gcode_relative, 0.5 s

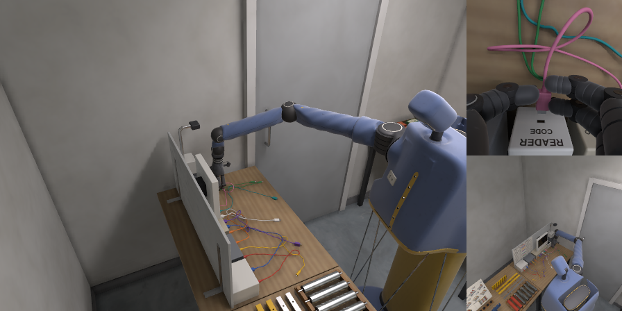R 866 -648 64, 8 9 -99, -27 96 6, 8, tips 0 -18 158, 15 10 159, -15 16 160. Base. Camera 1003 972 1389, -12 -82 -56, -99 17 -3

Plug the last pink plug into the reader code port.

G91 G1 X26.6 Y6.2 Z-20.9 A0.2 B0.1 C1.0 S0.0
